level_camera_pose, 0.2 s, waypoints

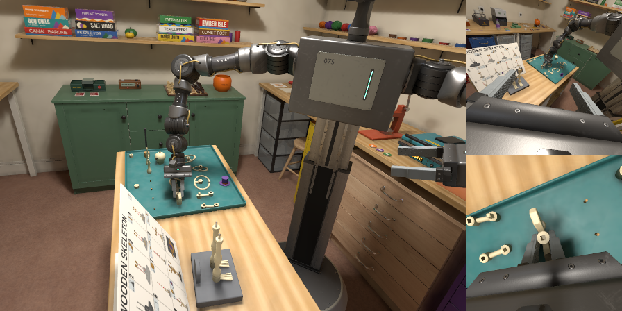R -176 693 971, 8 91 -41, -98 0 -20, 20. L 384 259 539, -80 28 54, 56 0 83, 110. Base. Camera 726, 3 45 89, 100 -8 0
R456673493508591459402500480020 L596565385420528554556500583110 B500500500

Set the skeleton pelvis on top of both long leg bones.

R456670493508591459402500480010
